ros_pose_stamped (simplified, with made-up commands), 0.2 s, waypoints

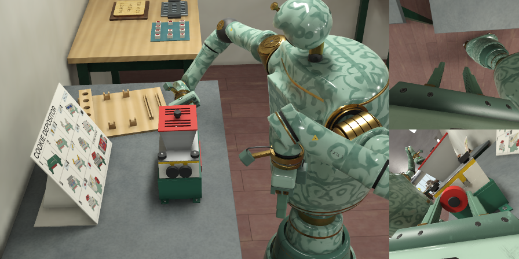R 341 -378 117, 26 97 0, 84 -22 -50, 55. L 312 348 327, -1 1 -100, -52 -85 0, 42. Base. Camera 733 1142 1125, -23 -80 -56, -96 29 -2
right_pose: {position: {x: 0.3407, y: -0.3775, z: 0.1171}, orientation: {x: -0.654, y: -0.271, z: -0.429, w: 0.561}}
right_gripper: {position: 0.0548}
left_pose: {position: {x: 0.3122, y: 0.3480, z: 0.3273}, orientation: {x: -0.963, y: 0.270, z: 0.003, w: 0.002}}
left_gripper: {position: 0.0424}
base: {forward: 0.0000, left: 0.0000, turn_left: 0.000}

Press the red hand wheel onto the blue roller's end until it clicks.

right_pose: {position: {x: 0.3422, y: -0.3727, z: 0.1167}, orientation: {x: -0.654, y: -0.271, z: -0.430, w: 0.560}}
right_gripper: {position: 0.0444}
left_pose: {position: {x: 0.3120, y: 0.3481, z: 0.3273}, orientation: {x: -0.963, y: 0.270, z: 0.003, w: 0.002}}
